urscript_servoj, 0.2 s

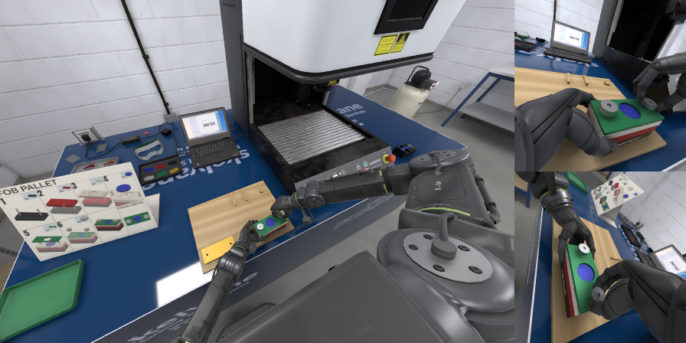R joints 62 73 -108 109 62 -15 1, 396 -276 80, -1 0 -100, 69 73 0, 18, tips 13 25 104, 20 55 105, 5 55 104, -8 34 54, -18 33 48. L joints 3 -1 -49 77 0 -16 70, 390 -182 40, 0 -84 -55, -100 0 0, 52, tips 13 -8 104, 20 -73 106, 5 -73 105, -8 -36 48, -18 -35 43. Torso joints 913. Base. Head -26 47. Camera 125 -38 723, 61 -30 -73, -44 -90 0
servoj([1.0750, 1.2742, -1.8863, 1.8996, 1.0818, -0.2551, 0.0196]) # right
rq_move(200) # right
set_thumb([0.013, 0.025, 0.104]) # right
set_index([0.020, 0.055, 0.105]) # right
set_middle([0.005, 0.055, 0.104]) # right
set_ring([-0.008, 0.034, 0.054]) # right
set_little([-0.018, 0.033, 0.048]) # right
servoj([0.0443, -0.0154, -0.8483, 1.3514, -0.0003, -0.2714, 1.2242]) # left
rq_move(89) # left
set_thumb([0.013, -0.008, 0.104]) # left
set_index([0.020, -0.073, 0.106]) # left
set_middle([0.005, -0.073, 0.105]) # left
set_ring([-0.008, -0.036, 0.048]) # left
set_little([-0.018, -0.035, 0.043]) # left
set_torso([0.913])
set_base([0.000, 0.000, 0.0000])
set_head([-0.4535, 0.8210])

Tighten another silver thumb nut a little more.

servoj([0.8053, 1.2945, -1.6019, 1.9732, 0.5659, -0.3845, 0.6359]) # right
rq_move(250) # right
set_thumb([0.019, 0.063, 0.081]) # right
set_index([0.017, 0.034, 0.096]) # right
set_middle([0.004, 0.035, 0.094]) # right
set_ring([-0.008, 0.034, 0.052]) # right
set_little([-0.017, 0.033, 0.046]) # right
servoj([0.0456, -0.0117, -0.8520, 1.3537, 0.0033, -0.2709, 1.2244]) # left
rq_move(139) # left
set_thumb([0.017, -0.053, 0.088]) # left
set_index([0.018, -0.047, 0.101]) # left
set_middle([0.005, -0.048, 0.097]) # left
set_ring([-0.009, -0.036, 0.048]) # left
set_little([-0.018, -0.035, 0.044]) # left
set_base([0.000, 0.000, 0.0001])
